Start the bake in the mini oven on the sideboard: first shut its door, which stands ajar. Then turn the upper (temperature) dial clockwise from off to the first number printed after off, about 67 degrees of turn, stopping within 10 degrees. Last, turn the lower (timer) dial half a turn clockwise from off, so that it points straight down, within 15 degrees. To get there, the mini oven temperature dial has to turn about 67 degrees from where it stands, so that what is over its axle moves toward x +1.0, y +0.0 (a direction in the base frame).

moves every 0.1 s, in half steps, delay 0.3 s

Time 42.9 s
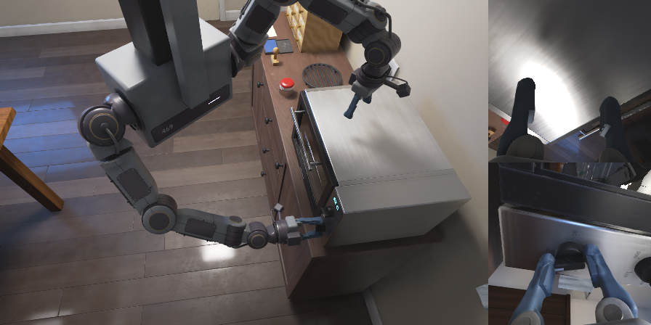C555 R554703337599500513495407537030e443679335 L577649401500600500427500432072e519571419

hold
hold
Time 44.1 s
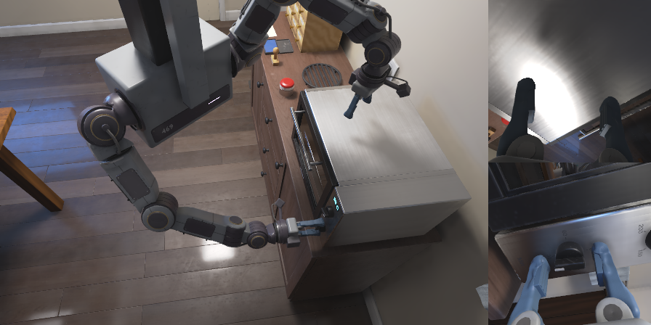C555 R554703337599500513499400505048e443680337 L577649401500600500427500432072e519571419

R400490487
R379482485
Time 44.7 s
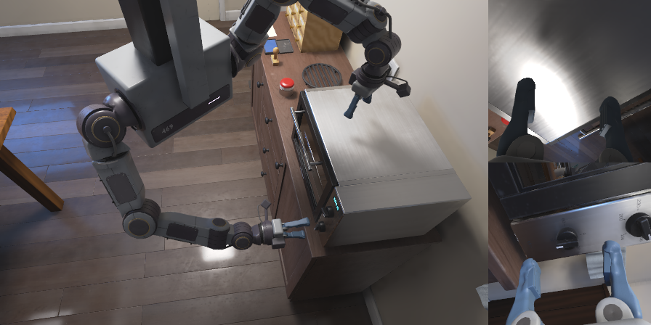C555 R538702335599500512500400505072e423683331 L577649401500600500427500432072e519571419

hold
hold
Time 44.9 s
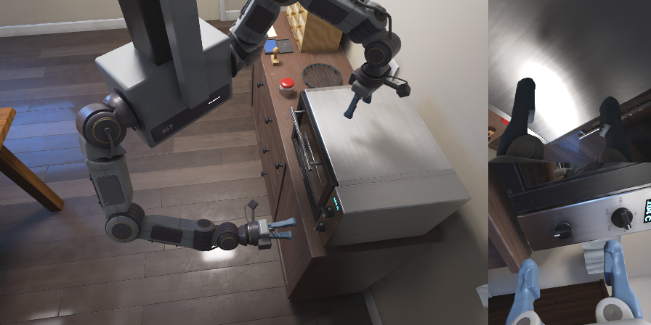C555 R530699334599501513500400505072e416682329 L576649401500600500427500432072e519571419

hold
hold
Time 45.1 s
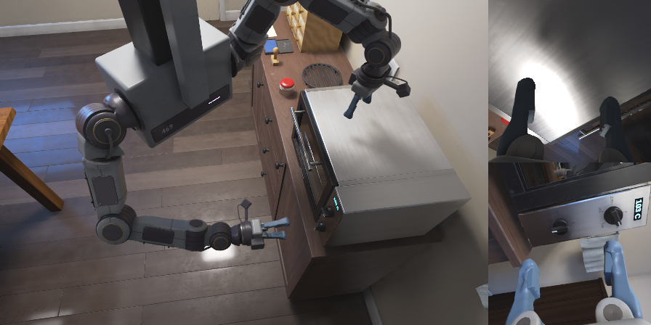C555 R528699333599500513500400505072e415682329 L576649401500600500427500432072e519571419

hold
hold
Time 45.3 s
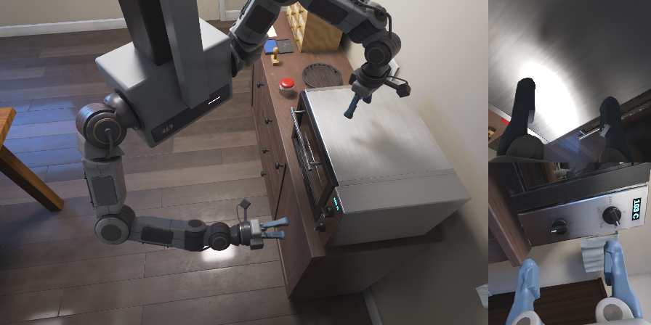C555 R528698333599500513499400505072e414682329 L577649401500600500427500432072e519571419

hold
hold
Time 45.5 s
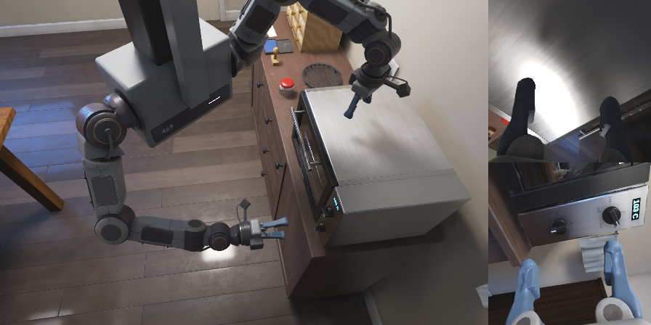C555 R528698333599500513499400505072e414682329 L577649401500600500427500432072e519571419

hold
hold
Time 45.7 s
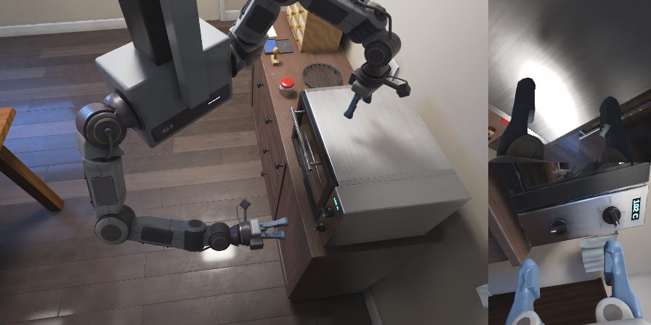C555 R528698333599500513499400505072e414682329 L577649401500600500427500432072e519571419

hold
hold
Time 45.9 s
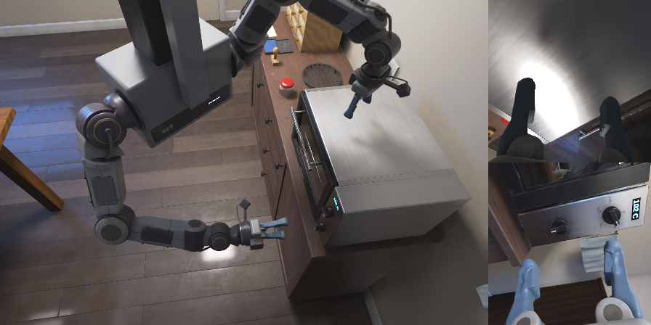C555 R528698333599500513499400505072e414682329 L577649401500600500427500432072e519571419

hold
hold
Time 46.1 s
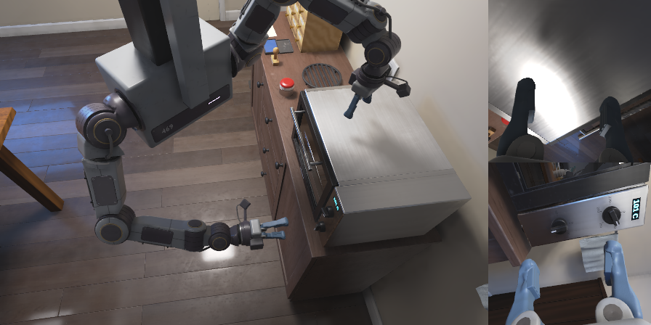C555 R528698333599500513499400505072e414682329 L577649401500600500427500432072e519571419

hold
hold
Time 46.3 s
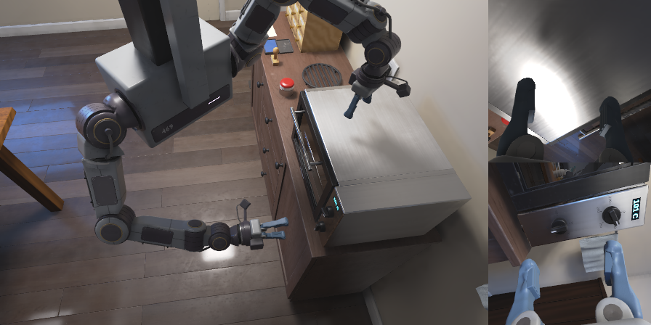C555 R528698333599500513499400505072e414682329 L577649401500600500427500432072e519571419

hold
hold
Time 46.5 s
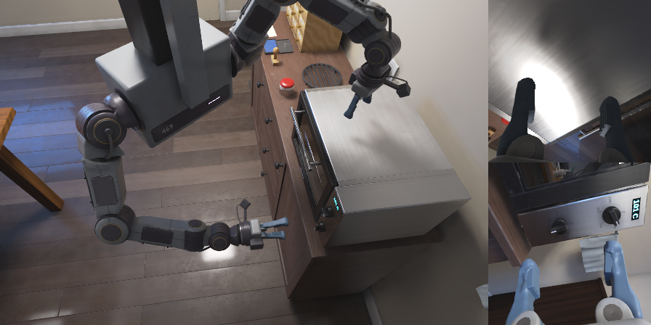C555 R528698333599500513499400505072e414682329 L577649401500600500427500432072e519571419

hold
hold
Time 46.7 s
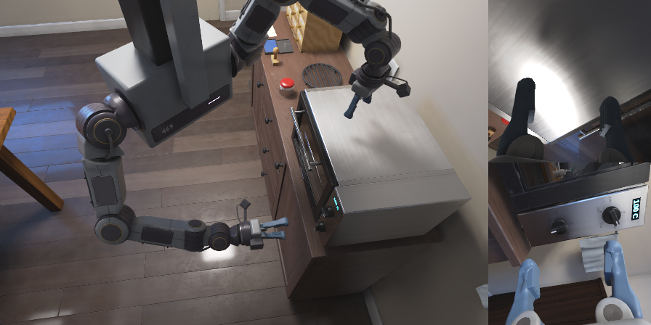C555 R528698333599500513499400505072e414682329 L577649401500600500427500432072e519571419

hold
hold
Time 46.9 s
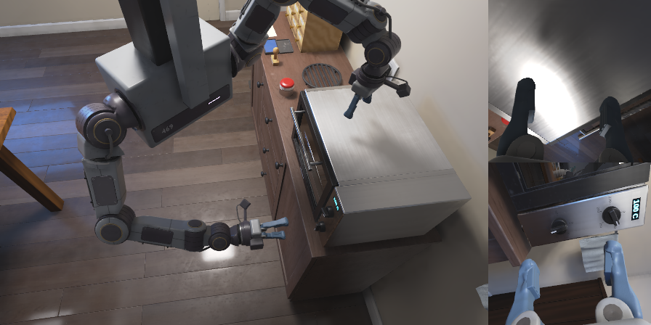C555 R528698333599500513499400505072e414682329 L577649401500600500427500432072e519571419

hold
hold
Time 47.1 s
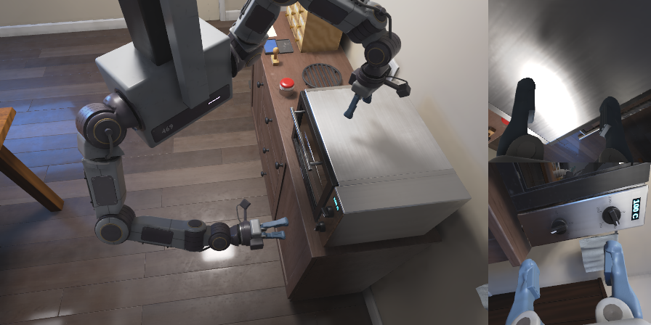C555 R528698333599500513499400505072e414682329 L577649401500600500427500432072e519571419

hold
hold
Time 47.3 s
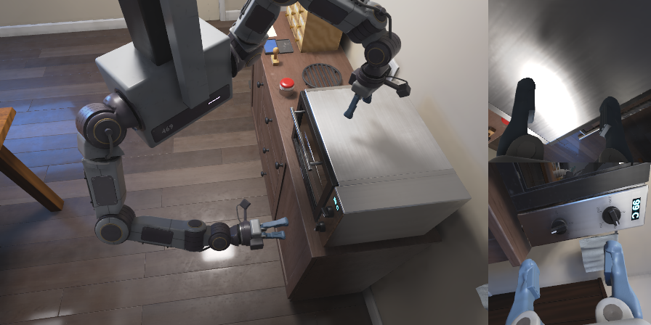C555 R528698333599500513499400505072e414682329 L577649401500600500427500432072e519571419

hold
hold
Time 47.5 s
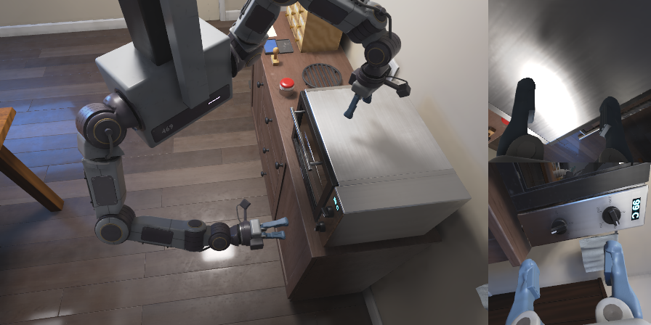C555 R528698333599500513499400505072e414682329 L577649401500600500427500432072e519571419

done
